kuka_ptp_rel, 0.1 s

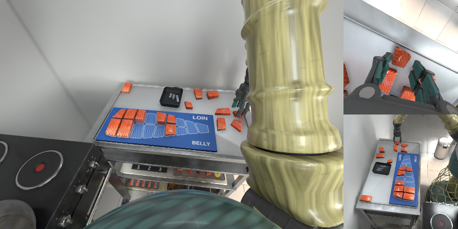R joints 138 10 -44 117 43 -33 32, 512 -606 57, 0 0 -100, -94 34 0, 55. Torso joints 627. Base. Head -23 46. Camera 124 -31 616, 64 -27 -72, -39 -92 0

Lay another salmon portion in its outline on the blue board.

PTP_REL {A1 -0.29, A2 0.48, A3 0.47, A4 0.02, A5 0.21, A6 0.75, A7 -0.33}
